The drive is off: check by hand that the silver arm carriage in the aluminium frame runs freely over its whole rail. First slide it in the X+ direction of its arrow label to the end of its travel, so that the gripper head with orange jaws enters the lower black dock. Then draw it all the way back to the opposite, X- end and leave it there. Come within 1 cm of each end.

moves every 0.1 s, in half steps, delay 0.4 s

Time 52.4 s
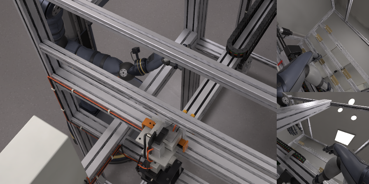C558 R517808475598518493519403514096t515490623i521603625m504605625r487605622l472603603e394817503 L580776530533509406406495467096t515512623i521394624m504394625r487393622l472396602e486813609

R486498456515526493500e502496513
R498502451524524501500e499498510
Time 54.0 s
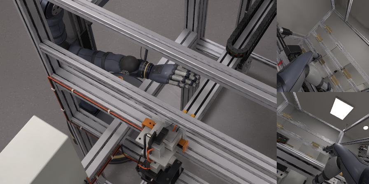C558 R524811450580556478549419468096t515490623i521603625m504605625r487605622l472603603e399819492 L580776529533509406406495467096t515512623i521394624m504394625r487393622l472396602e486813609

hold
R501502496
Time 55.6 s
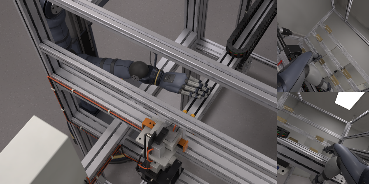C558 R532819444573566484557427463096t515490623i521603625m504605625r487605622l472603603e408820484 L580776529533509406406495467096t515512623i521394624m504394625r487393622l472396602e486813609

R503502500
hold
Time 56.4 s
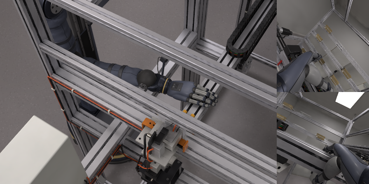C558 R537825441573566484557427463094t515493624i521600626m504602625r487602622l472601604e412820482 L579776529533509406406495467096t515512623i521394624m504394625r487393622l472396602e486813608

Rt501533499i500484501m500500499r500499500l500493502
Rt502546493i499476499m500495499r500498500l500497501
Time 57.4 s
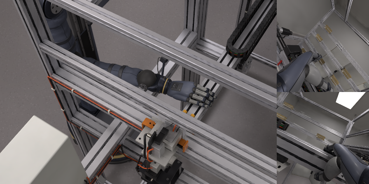C558 R537826441573566483557427464070t516503624i521592625m504585625r487586622l472595607e412820482 L579776529533509406406495467096t515512623i521394624m504394625r487393622l472396602e486813609

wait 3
R489496503
R482496502501502501500
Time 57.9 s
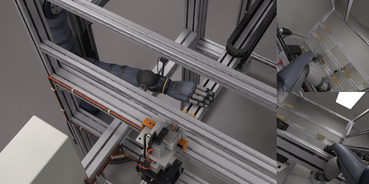C558 R537826441573566483557427464070t516503624i521592625m504585625r488586622l472595607e412820482 L580776529533509406406495467096t515512623i521394624m504394625r487393622l472396602e486813609

R474498498499504501500t501544492i500474499r500493500
R467498488499504501500
R460496478499506501500t502545491i499474499r500494500l500497501
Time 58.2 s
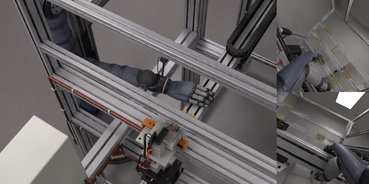C558 R537826441573566483557427464070t516503624i521592625m504585625r488586622l472595607e412820482 L580776529533509406406495467096t515512623i521394624m504394625r487393622l472396602e486813608

R453496466499508501500
R444494454497510503500
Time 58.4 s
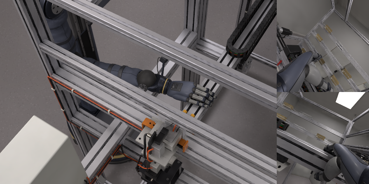C558 R537826441573566483558427464070t516504624i521593625m504585625r488586622l473596607e411820482 L580776529533509406406494467096t515512623i521394624m504394625r487393622l472396602e486813609

R437494442497512503500r499494500l498496502
R434494439499512501500
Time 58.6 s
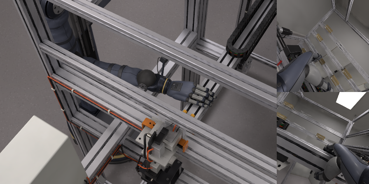C558 R537826441573566482558427464070t518505624i522594625m504586625r488587622l473596607e411820482 L581777529533509406406494466096t515512623i521394624m504394625r487393622l472396602e486813609

R437494442499512501500t497543491r499495500
R443492453499510501500
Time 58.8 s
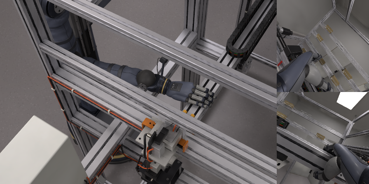C558 R536826440572567481558427465070t520505624i523595625m504586625r488588622l474596606e410820481 L581777530533509406406494466096t515512623i521394624m504394625r487393622l472396602e486813609

R448492461
R456492471499508499500r500495500l499497501
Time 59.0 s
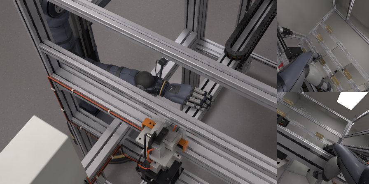C558 R533826436570567477559427465070t522506624i524595625m504586625r488588622l475596606e408820480 L582777530533509406406494467096t515512623i521394624m504394625r487393622l472396602e486813608

R458492474
R463492481
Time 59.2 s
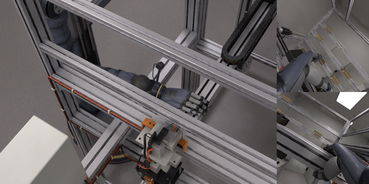C558 R530826430569568475559427465069t522507624i524595625m504587625r488590622l474596606e407820479 L581777529532509406406494467096t515512623i521394624m504394625r487393622l472396602e486813608

Rr500495500l498495502
hold
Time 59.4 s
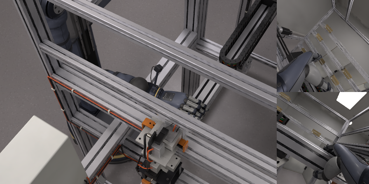C558 R528826428568568474559427465069t522507624i524596625m504587625r488590622l474596606e405819477 L581777529533509406406494467096t515512623i521394624m504394625r487393622l472396602e486813608

hold
R472492495
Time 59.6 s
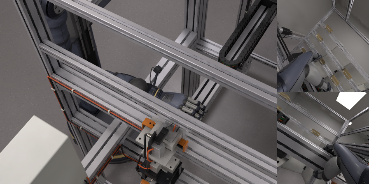C558 R527826426568568472559427465069t523507624i524596625m505587625r488591622l474596607e405819476 L581777530533509406406494467096t515512623i521394624m504394625r487393622l472396602e486813608

R477492506
R483492520
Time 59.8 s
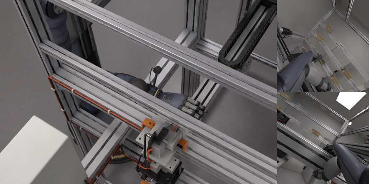C558 R527826426568568472559427465069t523507624i524595625m505587625r488591622l474595607e405819476 L581777530533509406406494467096t515512623i521394624m504394625r487393622l472396602e486813608

R491492533
R497492544
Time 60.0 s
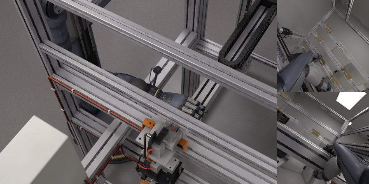C558 R527826426568568472559427465069t523507624i524595625m505587625r488591622l474595607e405819476 L581777529533509406406494467096t515512623i521394624m504394625r487393622l472396602e486813608

R502492555
R510492565503498497500t502542492r501494500e509500539
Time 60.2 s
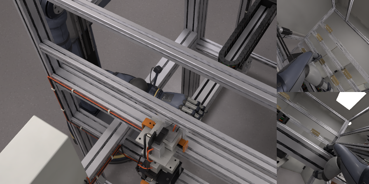C558 R527826426567568471559427465069t522507624i523595625m504587625r487591622l473595607e405820478 L581777529533509406406494467096t515512623i521394624m504394625r487393622l472396602e486813608

R514492572e505500530
R518492576501494499500t506542492r502494500l502496502e505500527
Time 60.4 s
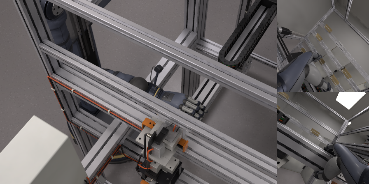C558 R527826427567568471558427464069t519507624i522596625m503588625r487592622l472596607e407820481 L580776527533510406406494467096t515512623i521394624m504394625r487393622l472396602e486813608

R518492576501494499500e505500524
R517492575501494499500e503500520
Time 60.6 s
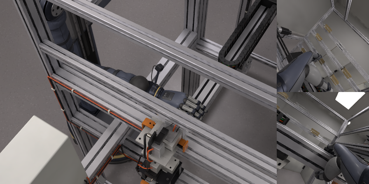C558 R528826428567568470557427463070t514508624i519596624m502589625r486593622l471596607e408820484 L580776527533510406406495467096t515512623i521394624m504394625r487393622l472396602e486813608

R514492569501494499500l502496501e502500518
R513492568501494499500e500500517
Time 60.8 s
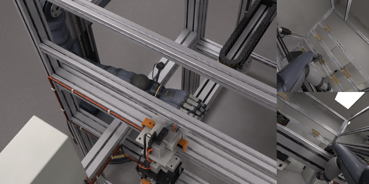C558 R530826431568568472557427462070t512508624i518596624m502589625r486594622l470597606e409820485 L580776527533510406406495467096t515512623i521394624m504394625r487393622l472396602e486813608

R513492568501494499500e500500514
R513492570e500500514
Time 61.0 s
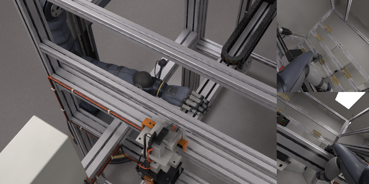C558 R532826435568568473557427462070t511508624i517596624m502589625r486594621l470598606e411820486 L580776528533510406406495466096t515512623i521394624m504394625r487393622l472396602e486813609

R514492572501494499500e500498514
R514492572501492499500e502498513
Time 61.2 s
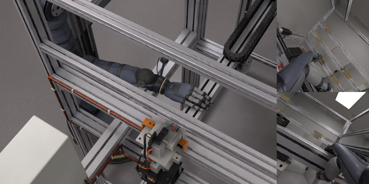C558 R534826438569568474557427462070t511508624i517597624m502589625r486594621l470598606e412820487 L580776528533510406406495466096t515512623i521394624m504394625r487393622l472396602e486813609

R516492573501492499500e502500513
R514494572501492499500e503500511
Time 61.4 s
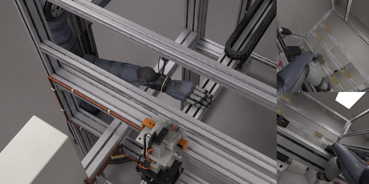C558 R536826440570567475557427461070t510508624i517597624m502589625r486594621l471598606e412820487 L580776527533510406406495467096t515512623i521394624m504394625r487393622l472396602e486813608

R514494575501492499500e502500510
R514494575501492499500e502500507
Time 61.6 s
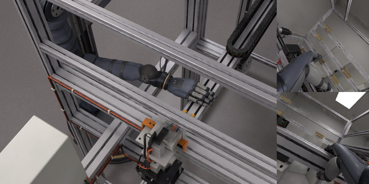C558 R537826443570567476557427461070t510508624i517597624m502590625r486595621l471598605e413820487 L580776527533510406406495467096t515512623i521394624m504394625r487393622l472396602e486813608

R514494575501492499500e502500507
R514494575501492499500e503498508
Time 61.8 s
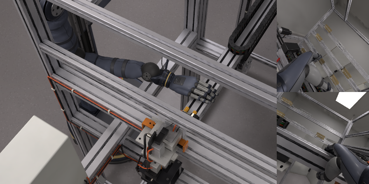C558 R539826446571567477557427461070t510508624i517597624m502589625r487594621l471598605e414820488 L580776527533510406406495467096t515512623i521394624m504394625r487393622l472396602e486813608

R514494575503490497500e503498506
R514494575e504500504
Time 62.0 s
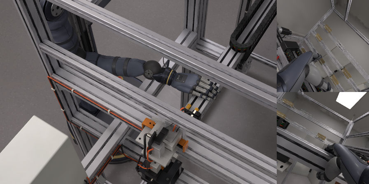C558 R541826449571567478557427461070t509508624i517597624m502590625r487594621l471599605e415820488 L580776527533510406406495467096t515512623i521394624m504394625r487393622l472396602e486813608

R514494575501492499500e504500504
R513494576501490499500e506500503
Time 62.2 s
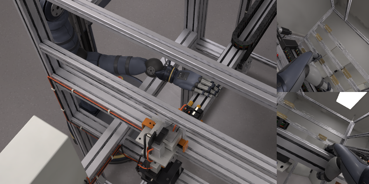C558 R543826451572567479557427461070t509508624i517597624m502590625r487594621l472599605e416820488 L580776527533510406406495467096t515512623i521394624m504394625r487393622l472396602e486813608

R513494576503490497500e504500501
R513494576e506500500
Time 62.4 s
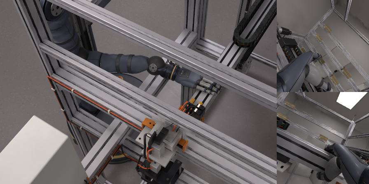C558 R545826455572566480556427461070t509508624i517597624m502590625r487594621l472599605e417819488 L580776527533510406406495467096t515512623i521394624m504394625r487393622l472396602e486813608

R513494576503490500500t509541492r501493501l500496502e507498498
R514494578504490499500e507498498
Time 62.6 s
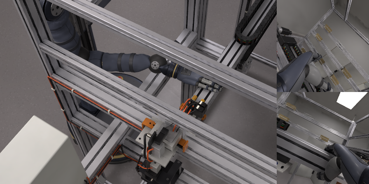C558 R547826458573566481556427461070t509508624i517597624m502590625r487594621l472599605e419819488 L580776527533510406406495467096t515512623i521394624m504394625r487393622l472396602e486813608

R514494578503490497500e508498497
R514494578501490499500l500497502e510498493
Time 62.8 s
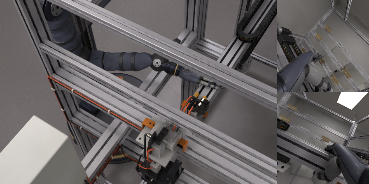C558 R549826461573566483556427461070t509508624i517597624m502590625r487594621l472600605e420819488 L580776527533510406406495467096t515512623i521394624m504394625r487393622l472396602e486813608

R511494578501490499500e510498490
R511494578501490499500t510540492l500497501e511498491
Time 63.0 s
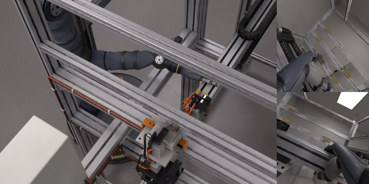C558 R551826464573566484557427461070t508509624i517598624m502590625r487594621l472600605e421819487 L580776527533510406406495467096t515512623i521394624m504394625r487393622l472396602e486813608

R511494578501490499500l500499501e514498491
R513494579501490499500l500501500e515496490
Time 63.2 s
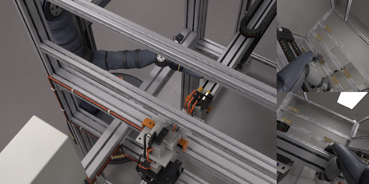C558 R553826467574565485556427461070t507509623i517598624m502590625r487594621l472601604e423819486 L580776527533510406406495467096t515512623i521394624m504394625r487393622l472396602e486813608

R513494579501490499500e515496490
R513494579500490497500e518494490
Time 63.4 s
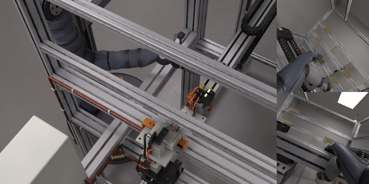C558 R555826470575565487556427461070t506509623i517598624m502590625r487595621l472602604e424818485 L580776527533510406406495467096t515512623i521394624m504394625r487393622l472396602e486813608

R513494579500490497500r501493501l500497502e518494490
R513494579500490500500e521492490
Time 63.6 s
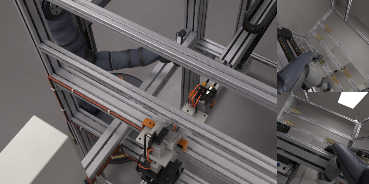C558 R556826473575565488556427461070t506510623i517598624m502591625r487595621l472602603e426818483 L580776527533510406406495467096t515512623i521394624m504394625r487393622l472396602e486813608

R513494579500490500500e522492491
R511494580e524492492
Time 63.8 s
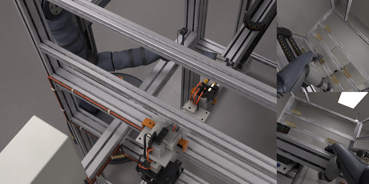C558 R558826475576565489556427460070t505510623i517599624m502591625r487595621l472604603e428817481 L580776527533510406406495467096t515512623i521394624m504394625r487393622l472396602e486813608

R510494579e525492497
R509494578r501493501l500498501e523492502
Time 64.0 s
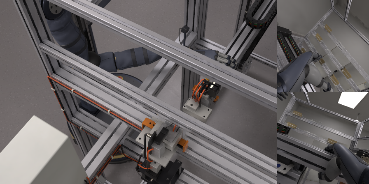C558 R560826479577564491556427460070t505510623i517599624m502591625r487595621l472603603e430816479 L580776527533510406406495467096t515512623i521394624m504394625r487393622l472396602e486813608

R509494575e521492507
R503494569e517494505
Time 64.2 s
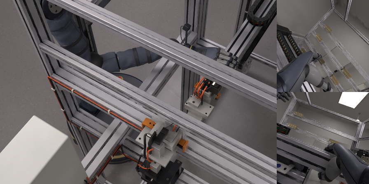C558 R562826482577564492556427460070t505510623i517599624m502591625r487595621l472604603e433815477 L580776527533510406406495467096t515512623i521394624m504394625r487393622l472396602e486813608

R500494564e510496504
hold
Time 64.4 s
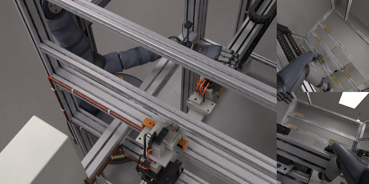C558 R564826485577564492556427460070t505510623i517599624m502591625r487595621l472604603e436814476 L580776527533510406406495467096t515512623i521394624m504394625r487393622l472396602e486813608

hold
hold
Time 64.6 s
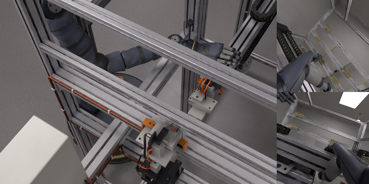C558 R565826486577564492556427460070t505510623i517599624m502591625r487596621l472604603e438813475 L580776527533510406406495467096t515512623i521394624m504394625r487393622l472396602e486813608

R495494523499492499500t509530496i502476502m502491500r501495501l500499501e504494476
R497496500t503510500i501492502m501497500r500498500l500499500e503490456
